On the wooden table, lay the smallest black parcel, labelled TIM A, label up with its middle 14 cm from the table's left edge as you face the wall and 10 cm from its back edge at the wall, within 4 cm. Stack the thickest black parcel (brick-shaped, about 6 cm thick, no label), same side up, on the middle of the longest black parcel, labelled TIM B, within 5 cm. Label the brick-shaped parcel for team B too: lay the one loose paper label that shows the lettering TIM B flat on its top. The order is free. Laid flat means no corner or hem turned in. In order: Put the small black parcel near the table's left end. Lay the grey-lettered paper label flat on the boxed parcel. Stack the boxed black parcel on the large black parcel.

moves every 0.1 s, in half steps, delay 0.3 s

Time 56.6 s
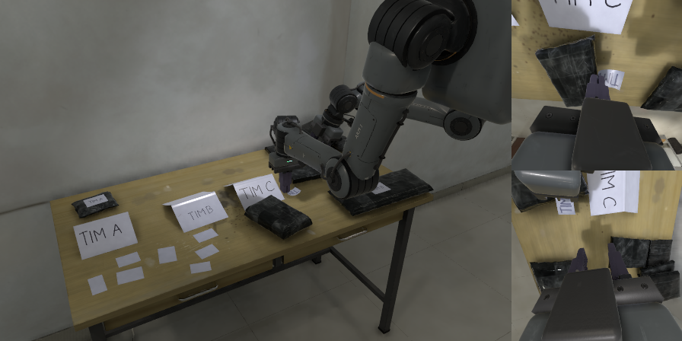C529 R543661559461592506446472579041e643610524 L520676536500600501590499544002e554615453

R465564433487492505500 L473504450500474500500
R471566449489494504500 L478510461500480500500
R479568464492496503500 L485518475500488500500
R487562481 L493522488500494500500
R491552491 L496526494
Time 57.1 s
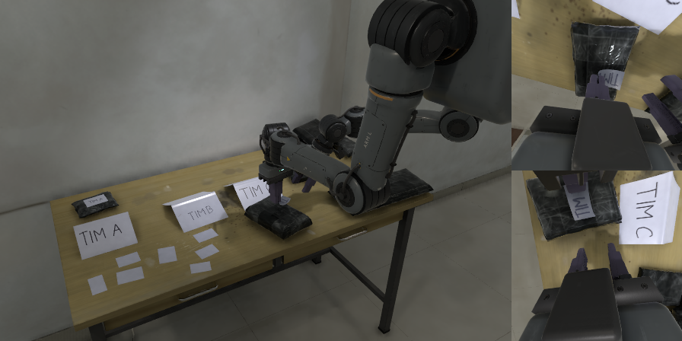C529 R533679541457590490441480578041e637608520 L513677522500600500576500565002e557617444

R495542496 L495524496
R496530498 L495518497
R498520499 L496512498
R500514500 L500510500
R500506500
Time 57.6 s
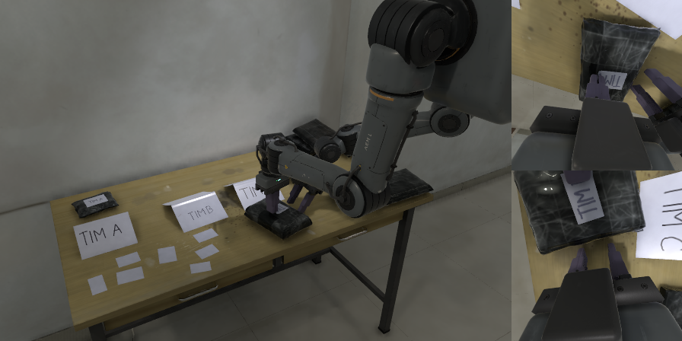C529 R530693538457589489441481578041e630605521 L511683519500600500574500567002e556617443

hold
L500502500
hold
L500502500500500500540
L500502500500500500540
L500502500500500500540
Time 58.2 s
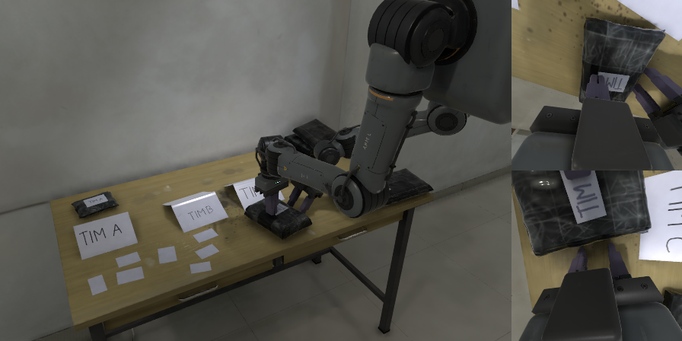C529 R530695537457589489441481578041e629604521 L511684520500600500574500567002e555617442

R500500500 L500502500500500500540
L502502501500500500540
L504502502500500500540
L502502501500500500540
L503502499500500500540
L503502499500500500529
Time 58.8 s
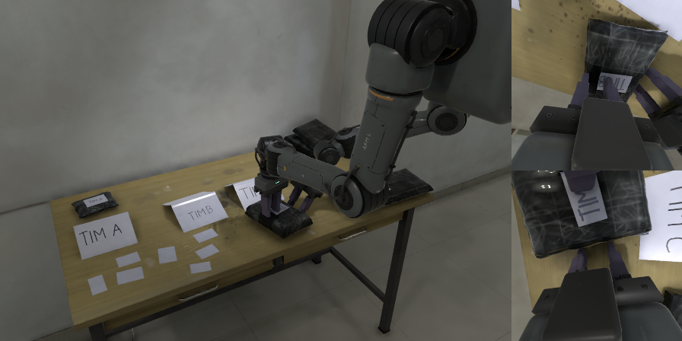C529 R530695537457590489441481578041e629604521 L511684520500600500574500567044e555617442

hold
hold
hold
hold
hold
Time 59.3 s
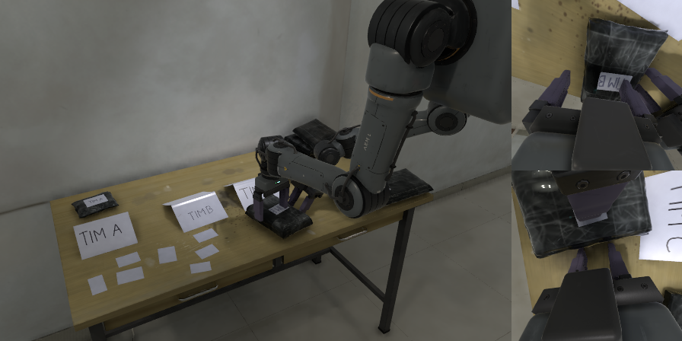C529 R530695538457590489440481578041e629604521 L511684519500600500574500567094e556617442

L502502501
hold
L503502504
L506502505
L508502506
L509502509
L511502510
L510502507
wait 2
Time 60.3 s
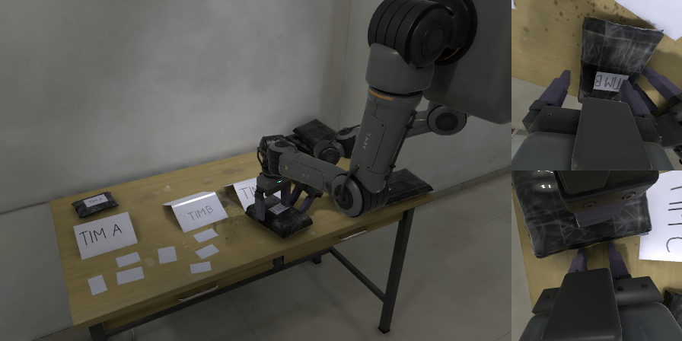C529 R530695538457590489440481578041e629604521 L512684521500600500574500567094e556617443

L502500501
L502496501
L494490495
L464492468
L439500445
L449506452
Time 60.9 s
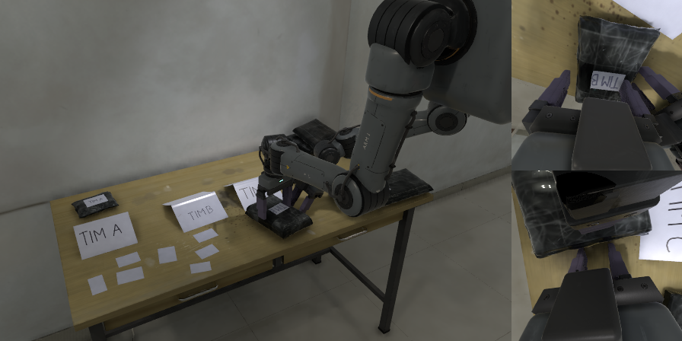C529 R530695537457590489440481578041e629604521 L513683522500600500574500567094e556617443

L472506476
L484506488
L485504489
L489502490
L494500493
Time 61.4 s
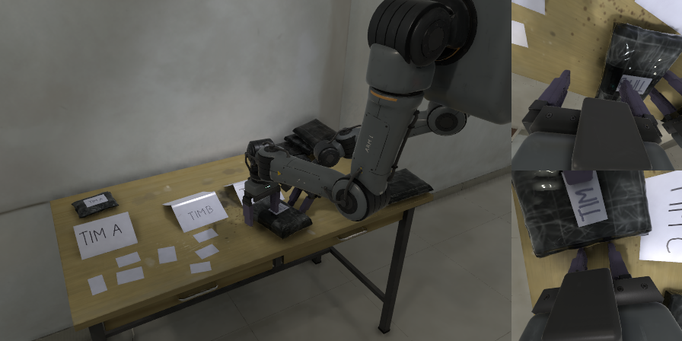C529 R530695537457589489441481578041e629604521 L503684512500600500574500567094e555618440

L496488494
L494472495
L490460493
L489456490
L494472493
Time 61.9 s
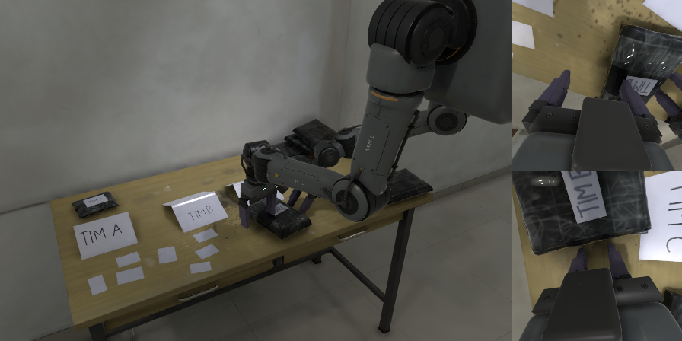C529 R530695537457589489441481578041e629604521 L500682510500600500574500567094e556618440

hold
hold
hold
L498500499499506502495
R500500500501500498500 L498502499501512503491
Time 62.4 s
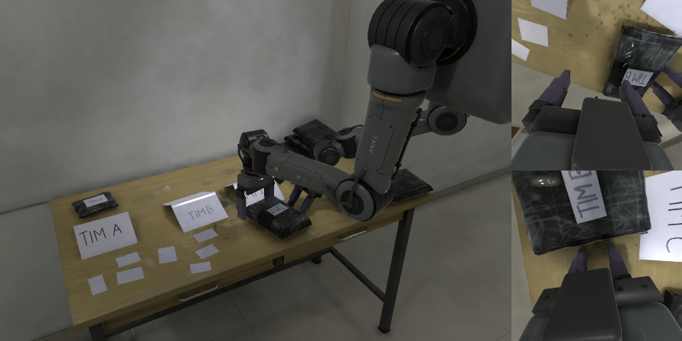C529 R530695537457589489441481578041e629604521 L499675508500600500574500567094e557618441

R500500500504500497500 L499502502503520504500
R500500500504500497500 L499502502503526504487
R502502501504502495500 L497504501503532504500
R501500503504502495500 L497504501503534504495
R500500500504500495500 L499502502505534504500
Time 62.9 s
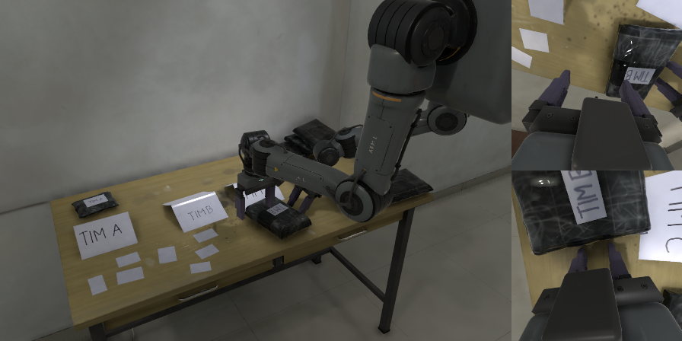C529 R530695537458590490440481578041e629604521 L498675509498600501583501556081e557618440

R500500500504500495500 L499502502505534504496
R500500500504500495500 L499504502505534504500
R501500503504502495500 L497504501505534504495
R502502501503502495500 L497502501502534505500
R502502501503500495500 L498502499502532505496
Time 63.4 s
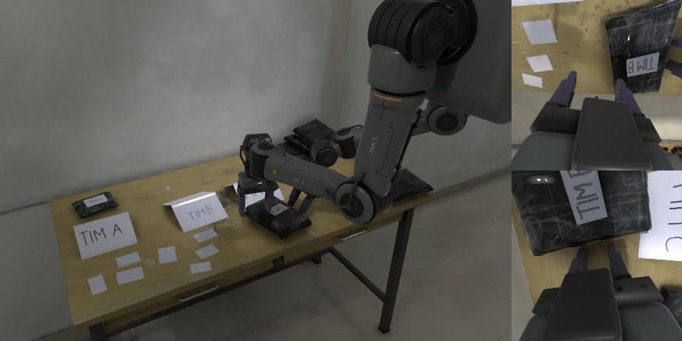C529 R530695538462592494440480578041e628604520 L498676509495600506597503526072e556618437

R499500502504500495500 L499504502505532504500
R500500500504500495500 L499504502505534504495
R500500500504500495500 L499502502505534504500
R499500502504502495500 L497502501505534504496
R499498502504502497500 L499504502503534504500e482498492
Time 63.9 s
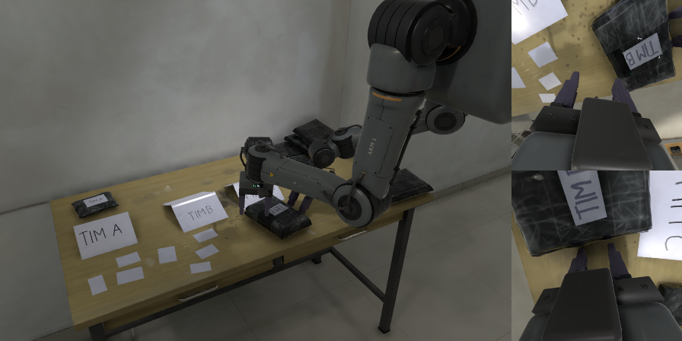C529 R531695538467594498440480577041e626603520 L498677509493599512600508494058e555618435

R500500500504500497500 L499504502503534504495
R502500501504500495500 L499502502505534504500
R502500501504500495500e492492507 L500502500505534504496
R502500501504502495500e490492511 L500504500504534506500
R501500503504502495500e490492507 L499502502503532504500
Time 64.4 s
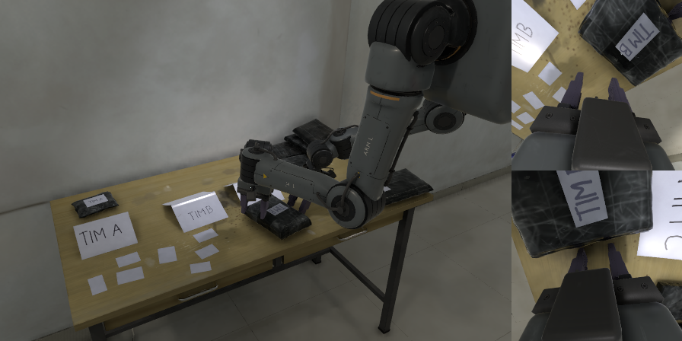C529 R531695538470595502439480577041e625602520 L497678510494598517592513462049e550617432

Re491492509 L500502500502520501500
L499500502
Re492492512 L502500501500502500495
R503502499502500496500 L502500501501514503500
L499504502503526504500
